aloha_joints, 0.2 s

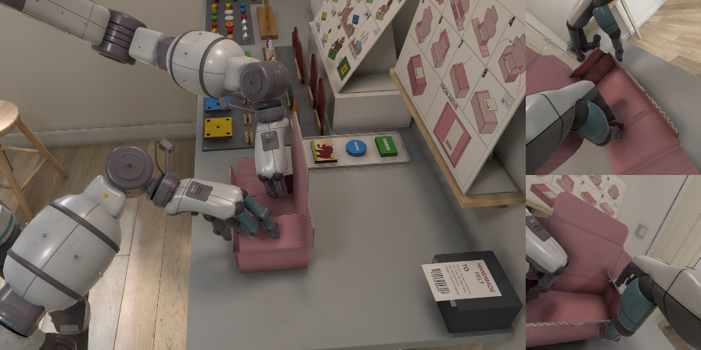R joints 15 22 -44 122 -38 -81 76, 552 -73 81, 47 -2 -88, 80 -42 43, 61, tips 19 2 153, 21 112 154, 9 55 93. L joints 43 35 -47 96 67 -68 -55, 618 95 23, 16 8 -98, 0 100 8, 0, tips 23 -42 154, 26 -60 153, 9 -55 79. Torso joints 553. Base. Camera 554 -675 775, 3 74 -67, 100 -7 -2
[0.755, 0.613, -0.821, 1.678, 1.170, -1.190, -0.962, 0.00, 0.023, -0.042, 0.154, 0.026, -0.060, 0.153, 0.009, -0.055, 0.079, 0.261, 0.392, -0.776, 2.130, -0.662, -1.413, 1.326, 0.51, 0.019, 0.002, 0.153, 0.021, 0.112, 0.154, 0.009, 0.055, 0.093, 0.553, 0.000, 0.000, 0.000]

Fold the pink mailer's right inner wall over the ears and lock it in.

[0.747, 0.606, -0.828, 1.645, 1.170, -1.177, -0.991, 0.00, 0.024, -0.059, 0.150, 0.027, -0.055, 0.151, 0.009, -0.056, 0.079, 0.282, 0.378, -0.779, 2.120, -0.653, -1.426, 1.298, 0.39, 0.022, 0.005, 0.153, 0.023, 0.111, 0.154, 0.008, 0.054, 0.093, 0.551, 0.000, 0.000, 0.000]
